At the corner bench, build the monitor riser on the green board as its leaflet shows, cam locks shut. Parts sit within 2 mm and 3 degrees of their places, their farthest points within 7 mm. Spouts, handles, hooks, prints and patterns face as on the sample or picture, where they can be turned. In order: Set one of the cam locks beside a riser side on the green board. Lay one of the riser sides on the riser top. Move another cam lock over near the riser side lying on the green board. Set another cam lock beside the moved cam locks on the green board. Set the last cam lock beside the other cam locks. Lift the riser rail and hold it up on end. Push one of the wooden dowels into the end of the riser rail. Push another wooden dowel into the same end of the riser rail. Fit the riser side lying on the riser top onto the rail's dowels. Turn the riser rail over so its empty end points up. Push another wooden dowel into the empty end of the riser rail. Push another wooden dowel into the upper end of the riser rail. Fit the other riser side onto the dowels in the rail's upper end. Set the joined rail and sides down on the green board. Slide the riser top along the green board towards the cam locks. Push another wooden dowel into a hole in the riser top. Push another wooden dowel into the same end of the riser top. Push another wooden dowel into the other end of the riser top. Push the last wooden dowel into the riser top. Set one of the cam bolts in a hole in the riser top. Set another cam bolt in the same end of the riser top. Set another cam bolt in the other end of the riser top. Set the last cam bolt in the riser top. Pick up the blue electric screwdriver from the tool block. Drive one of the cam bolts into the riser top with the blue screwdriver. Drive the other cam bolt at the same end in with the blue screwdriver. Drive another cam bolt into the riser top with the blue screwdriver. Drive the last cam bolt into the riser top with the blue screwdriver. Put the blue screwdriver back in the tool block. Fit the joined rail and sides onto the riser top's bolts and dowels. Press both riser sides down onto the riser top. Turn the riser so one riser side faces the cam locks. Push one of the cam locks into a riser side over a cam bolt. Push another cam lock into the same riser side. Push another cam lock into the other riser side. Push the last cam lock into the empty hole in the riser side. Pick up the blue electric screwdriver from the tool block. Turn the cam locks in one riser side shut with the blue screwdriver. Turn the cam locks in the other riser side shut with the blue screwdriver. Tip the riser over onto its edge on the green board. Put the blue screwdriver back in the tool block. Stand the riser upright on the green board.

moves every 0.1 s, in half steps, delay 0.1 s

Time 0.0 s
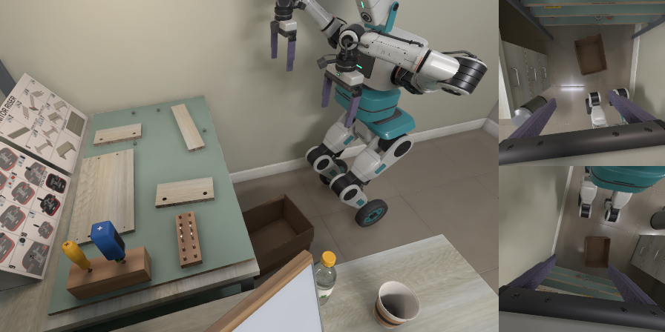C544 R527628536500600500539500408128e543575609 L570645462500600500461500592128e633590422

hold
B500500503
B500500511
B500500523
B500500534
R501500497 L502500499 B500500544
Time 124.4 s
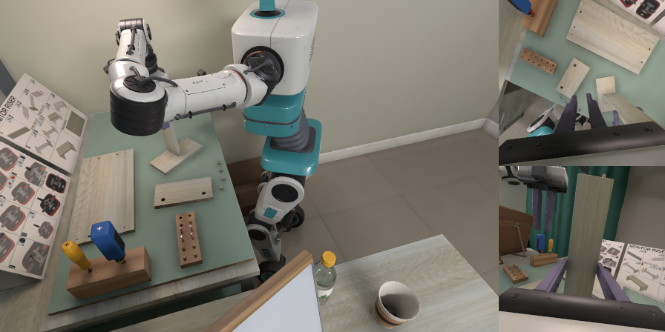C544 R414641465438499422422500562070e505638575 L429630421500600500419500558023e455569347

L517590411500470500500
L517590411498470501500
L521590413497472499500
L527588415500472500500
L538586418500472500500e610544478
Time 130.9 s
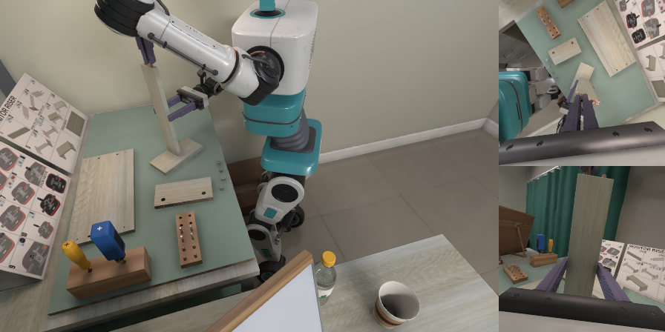C544 R413641465438499422422500562070e505639575 L418591464500600500401500512006e440535393

hold
L500506500500500500514
L500508500
L498512501
L497514499
L499508498
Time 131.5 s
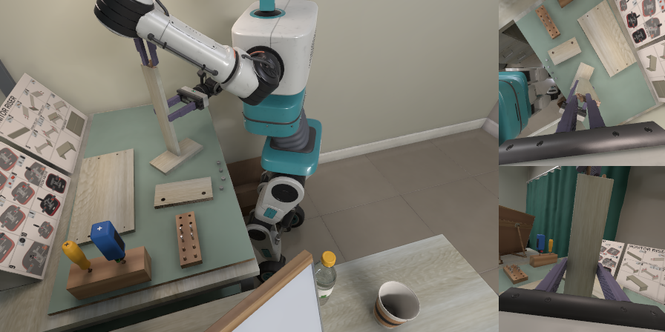C544 R413641465438499422422500562070e505639575 L418593464500600500401500512020e440535393

hold
L500492500
L501482502
L504470500
L509466499
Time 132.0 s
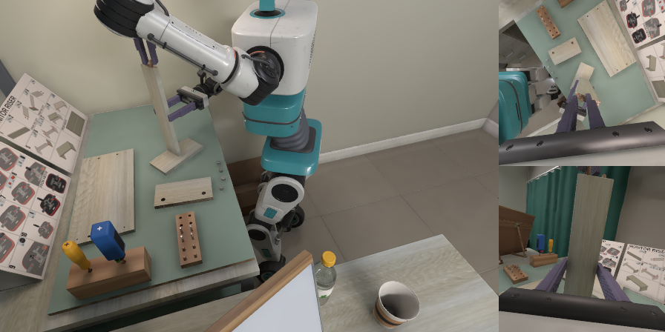C544 R413641465438499422422500562070e505639575 L418591464500600500401500512020e440535393

L515478498
L520496498
L512514497
L506526499
L502536499e497506495
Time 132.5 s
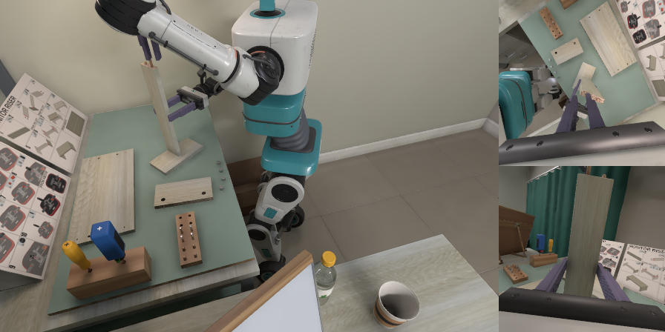C544 R413641465438499422422500562070e505638575 L421589464500600500401500512020e441534392

L500542500
L500540500
L500534500
L500524500
L499510498497502495540
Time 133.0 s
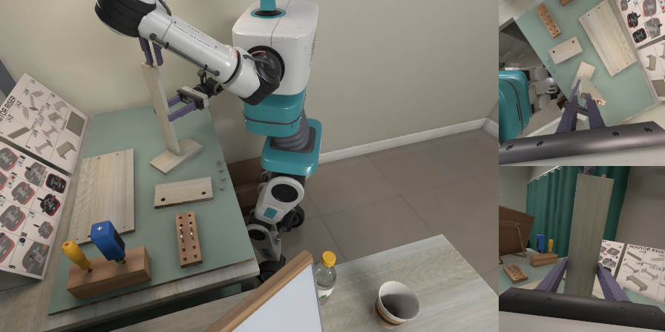C544 R414641465438499422422500562070e504638575 L422593464498600501401498512020e441534391

L501482495499504494540
L505454488500512496540
L511446463500536500540
L515460435500556500540
L519480414500564500540e515518426
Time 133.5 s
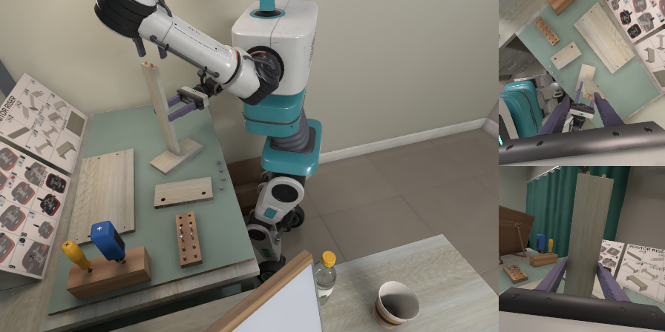C544 R414641465438499422422500562070e505639575 L423584458500600500405500531060e442534389

L523494405500566500540e520528416
L530500392499570498540e525542409
L529506383497574499530e537546404
L526528397497566499500e540546414
L521554421499552498500e532554428
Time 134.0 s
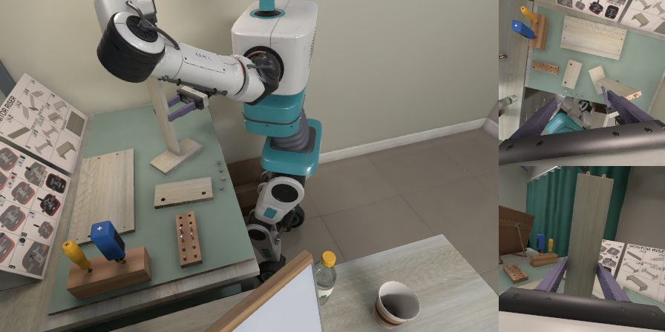C544 R414641465438499422422500562070e505638575 L431585427499600501449499586124e452546360

L511590452499534498500e518560448
L505616476497518499500e508560463
L505626488497512499500e506556471
L504628491500510500500e508554474
L502630492500510500500
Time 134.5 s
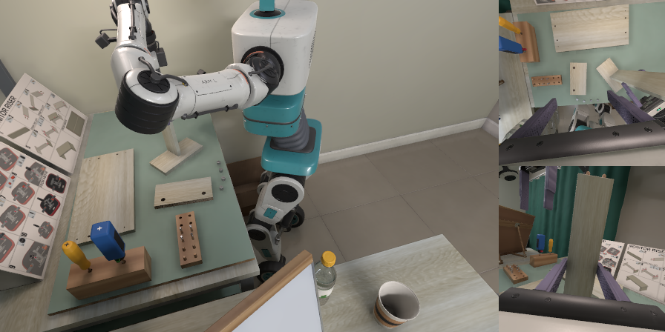C544 R413641465438499422422500562070e505639575 L433612419500600500467500594124e455560350

L501630490500510500500
L503628489500508500500
L504628491500508500500
L502628492501510502500
L501628490501510502500
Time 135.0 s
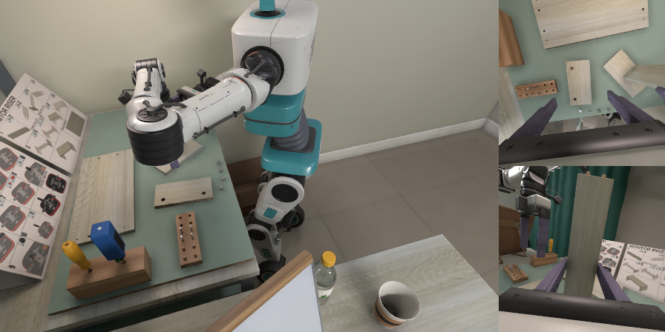C544 R414641465438499422422500562070e505638575 L434649417501600500476500597124e456574346

L503624489501510502500
L501614490501508502500e487524510
L500584493500506500500
L500552496
L499524498501502502500
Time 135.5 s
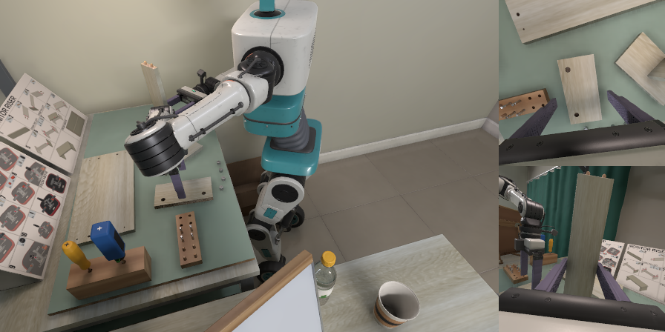C544 R414641465438499422422500562070e505639575 L434678415501600500484500599124e453582347

L500506500
hold
hold
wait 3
L498498501
hold
